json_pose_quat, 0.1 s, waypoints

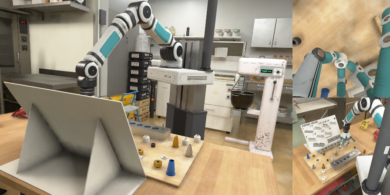R 634 229 46, 0 0 -100, 82 57 0, 23, tips 0 -20 146, 106 -34 135, 11 15 146, -11 16 147, -104 -34 137. Base. Camera 830 1071 361, -48 -85 -19, -87 48 6
{"arm": {"position": [0.634, 0.229, 0.046], "rotation": [0.001, -0.465, -0.885, 0.000], "gripper": 0.023, "thumb": [0.000, -0.020, 0.146], "index": [0.106, -0.034, 0.135], "middle": [0.011, 0.015, 0.146], "ring": [-0.011, 0.016, 0.147], "little": [-0.104, -0.034, 0.137]}, "base": [0.000, 0.000, 0.000]}

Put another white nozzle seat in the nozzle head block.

{"arm": {"position": [0.603, 0.229, 0.066], "rotation": [0.001, -0.468, -0.884, 0.001], "gripper": 0.008, "thumb": [0.000, -0.011, 0.142], "index": [0.100, -0.032, 0.140], "middle": [0.007, 0.009, 0.142], "ring": [-0.006, 0.009, 0.142], "little": [-0.100, -0.032, 0.140]}, "base": [0.001, 0.000, 0.000]}
